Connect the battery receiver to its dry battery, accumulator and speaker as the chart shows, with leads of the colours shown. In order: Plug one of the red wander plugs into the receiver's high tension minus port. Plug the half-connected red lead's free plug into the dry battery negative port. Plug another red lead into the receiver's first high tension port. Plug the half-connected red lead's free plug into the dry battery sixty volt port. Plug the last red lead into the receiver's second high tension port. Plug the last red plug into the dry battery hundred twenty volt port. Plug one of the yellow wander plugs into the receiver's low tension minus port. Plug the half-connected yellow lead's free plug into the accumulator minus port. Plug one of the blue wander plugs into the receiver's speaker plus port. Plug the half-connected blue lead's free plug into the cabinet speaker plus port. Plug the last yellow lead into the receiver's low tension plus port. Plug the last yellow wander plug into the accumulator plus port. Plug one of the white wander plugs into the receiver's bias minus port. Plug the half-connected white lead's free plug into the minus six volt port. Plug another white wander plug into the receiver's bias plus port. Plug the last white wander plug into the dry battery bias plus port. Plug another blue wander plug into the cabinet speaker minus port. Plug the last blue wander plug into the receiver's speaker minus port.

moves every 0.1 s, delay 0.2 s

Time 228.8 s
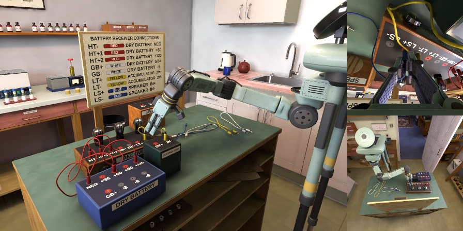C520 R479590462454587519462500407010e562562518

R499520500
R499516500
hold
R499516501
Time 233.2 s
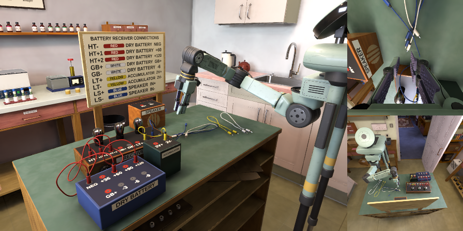C520 R509584502482598507571518432025e587555551

R516534550500467490500e526513523
R514532544499471492500e519516518
R511529537499475493500e517508513
R508525526500480495500e511504508
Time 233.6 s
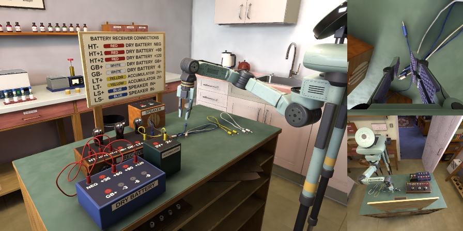C520 R516599524494600501596506473025e598561562

R504520514500487497500e506507505
R501512506500494499500e501505502
hold
R500499500500500500500
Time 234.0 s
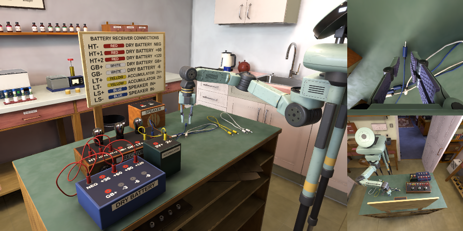C520 R518608532499600500600501495025e602563564

hold
R500501499500500500493
R500504498500501499500
R501506497
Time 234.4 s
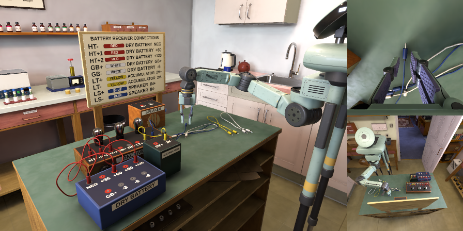C520 R518609532499600500600501495023e602563564

R501509498
R500511499
R500509500
R500505500
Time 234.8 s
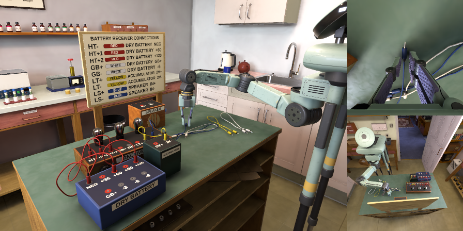C520 R518612531500600500600500494018e601565565

hold
R500501500
R500500500500501500482
R500500500
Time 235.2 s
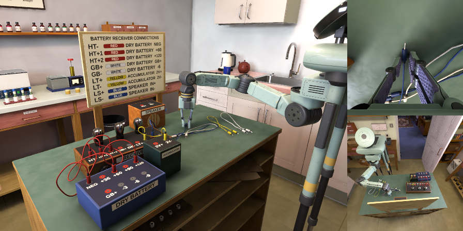C520 R518614531500600500600500494018e601566565

R500500500500500500500
hold
hold
hold
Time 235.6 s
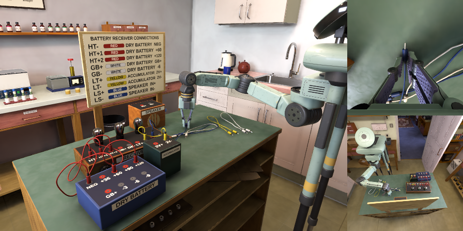C520 R518614531500600500600500493010e601566565

hold
hold
R499489499500501501500
R496477498500503502500
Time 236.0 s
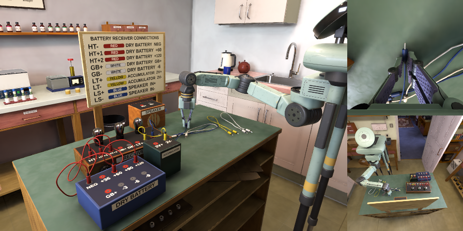C520 R518614531500600500600500493010e601566565

R489466494500508504500e495480492
R482459490500513506500e491475488
R476454488500516508500e488476485
R472449486499518510500e486475482
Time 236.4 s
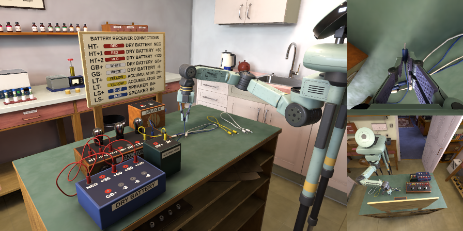C520 R514600529495600500598505482010e599559562

R471448486498518510500e487475480
R471447487498518511500e487474479
R472448488497519511500e488475478
R473447488496519511500e488476476
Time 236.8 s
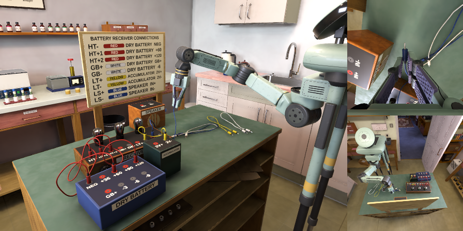C520 R500574522478598501586520452010e593548553

R474447489496518511500e485484475
R474446491495518511500e483486473
R474446492494518511500
R474446492494517511500e483484466
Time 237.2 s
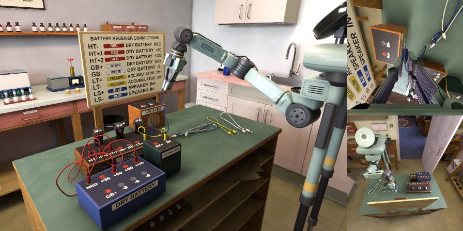C520 R488550518464593502565526429010e586539541

R467451493493518512500e479486458
R459464494492519512500e478489453
R455493499492518512500e480506471
R455521505492517512500
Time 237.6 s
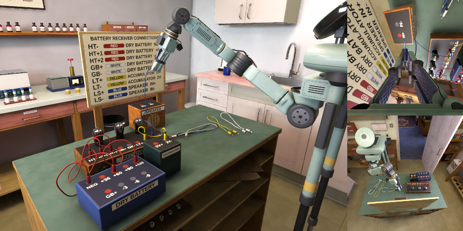C520 R473532514450587502539525411010e577533522

R462542512491516512500
R472552515490515512500
R482555519489514511500
R487555522488513510506e512541545
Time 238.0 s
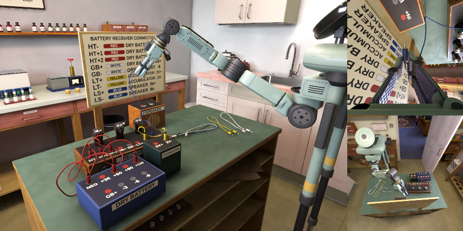C520 R460547518438579505515518403010e574545529

R491549521490511509500e514536537
R495541517492509508500e513531529
R498533510494506505500
R500524505496503503500
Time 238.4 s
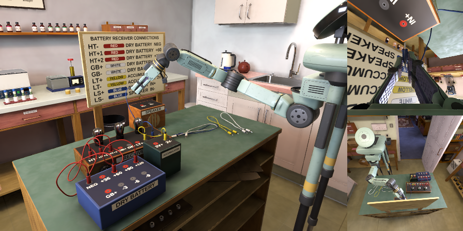C520 R455568527429570505496504400010e579561545

R500513502
hold
hold
hold
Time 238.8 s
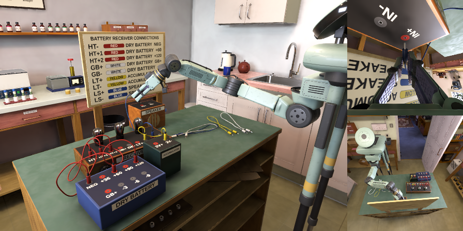C520 R455575528427568505494500400010e580566549

hold
hold
R501501499500501505500
R502502499501501510500
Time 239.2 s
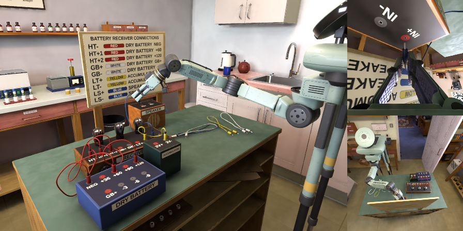C520 R455574528427568505494500400010e580566549

R504503500501500513500
R504503500500500512500
R503503499500500507500
R502504499
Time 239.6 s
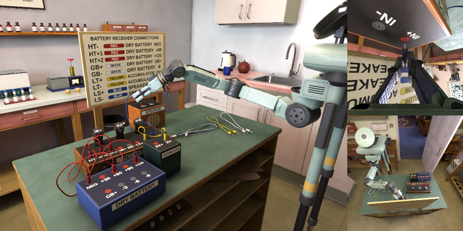C520 R456576528417555506493500400010e586573556

R503504500500500500500
R503503500
R501504500
hold
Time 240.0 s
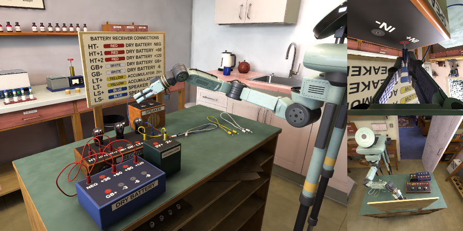C520 R458577527416553506493500400010e588575557

R499502500
hold
hold
R503501500e503497502
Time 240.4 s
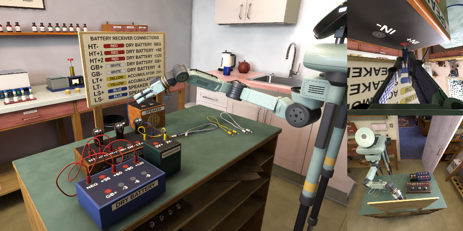C520 R457577528416553506493500400011e588575557

R505500500500500499500
R506500500500500494500
R506500500499500489500
R505500500499500486500
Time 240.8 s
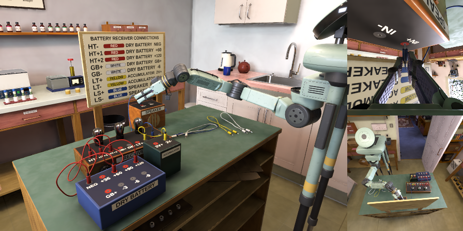C520 R459576527418557506493500400011e588573557

R504501500499500483500
R503501500499500482500
R502501501499500482500
R501502501499500482500
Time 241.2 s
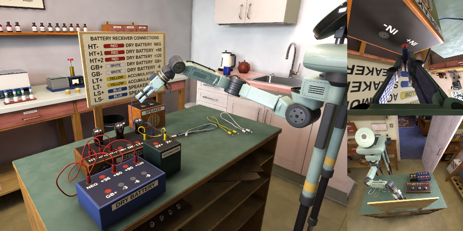C520 R460576527432573505493500400011e582565550

R501502500499500482490
R499506500500500488500
R498509500500501495500
R499508500
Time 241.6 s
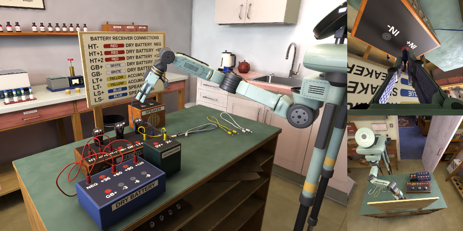C520 R460576528450586503493500400011e573559537

hold
hold
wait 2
R498513501499499494500
R497518500499499491500
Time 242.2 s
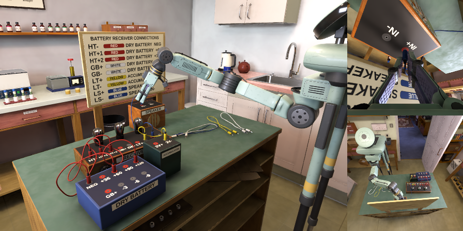C520 R460577528451587504493500400010e573559537

R498520500500500492500
R499518500
hold
hold
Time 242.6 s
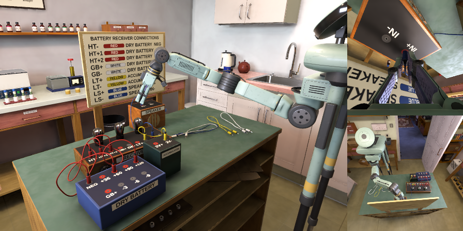C520 R460579528456590504493501400011e569558531

hold
R499510500499500499500
R499504500499500500504
R499501500e503497502
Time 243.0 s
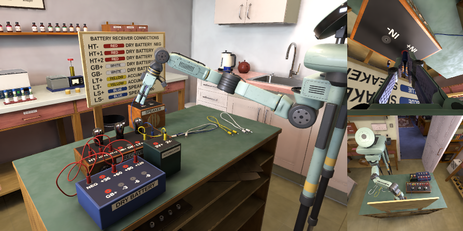C520 R460579528456590504493501400010e570558532

R499498500500500501500
R499497500
hold
hold
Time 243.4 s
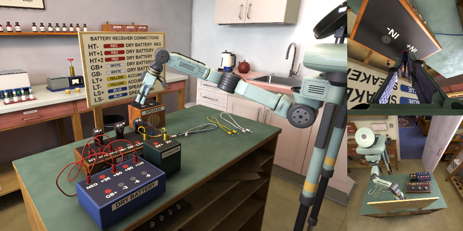C520 R460579528456590503493500400011e570557532

hold
hold
R500500500500500500500
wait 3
R500500500500500500510
R500500500500500500508
hold
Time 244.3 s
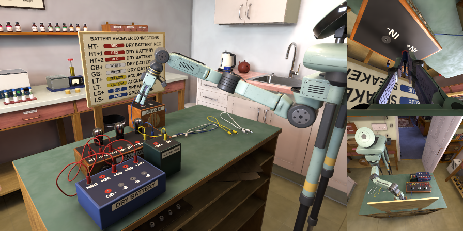C520 R460579528456590503493500400012e570557532

hold
hold
hold
R507490499500500501506
R515479499
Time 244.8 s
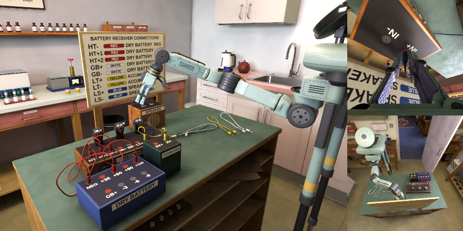C520 R460578527456590503493500400019e570557532

R525469499
R531465498499501499500
R537463497497505497500e520481513
R543467496495510495500e519480512
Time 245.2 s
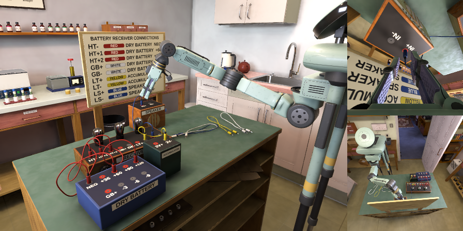C520 R470567527455589503492500400025e576553539

R550487495494513494500e525492523
R556511494493514493500e531506534
R558523495493515493500
R559524495493515492500
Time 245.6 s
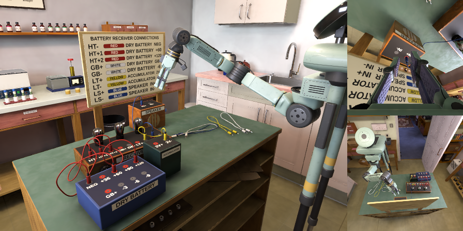C520 R491561525462593503475493403025e588549549

R558523494494515492500e532508526
R559525494494515492500e539499524
R559525494494515492500e540500522
R558525495495516492500e537504519
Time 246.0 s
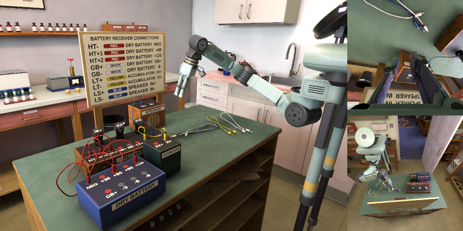C520 R520572522473596503450489414025e603553562

R558527495495516492500e542495515
R556527494496515492500e544494513
R556528494496515492500e538502511
R554530495496516492500e535508510
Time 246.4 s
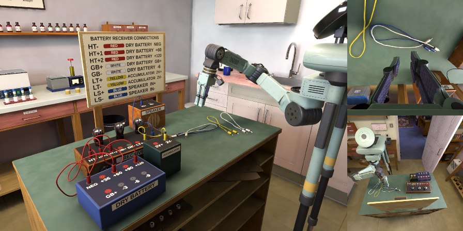C520 R545584520483599503431490429025e622552569

R554532495497516492500
R552531494497515493500
R546530495498514493500
R538528496498512494500
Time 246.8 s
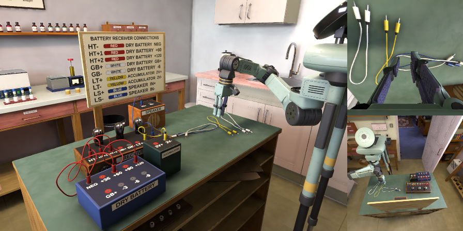C520 R565596518492600502417494445025e637556573

R525525497498509495500
R514520498499505497500
R506511499500502498500
hold
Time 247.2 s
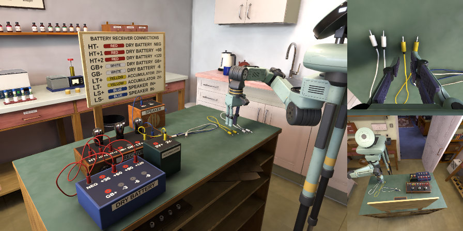C520 R577607517499600501410499457025e645560575

hold
R500505497499496499493
R500510494499492499500
R499512495499494500500
